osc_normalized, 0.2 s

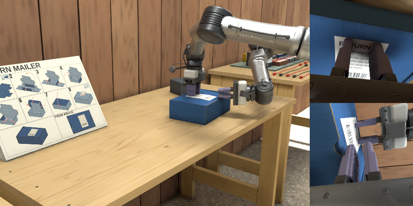R 470 18 104, 95 31 -5, 5 0 100, 12. L 591 32 94, 1 0 -100, -3 -100 0, 30. Camera -43 1379 451, 51 -82 -26, -85 -52 0

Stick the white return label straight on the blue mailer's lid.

[-0.012, -0.180, 0.029, -0.001, 0.002, -0.012, 0.74, 0.000, 0.001, 0.031, 0.000, 0.000, 0.000, 0.36]
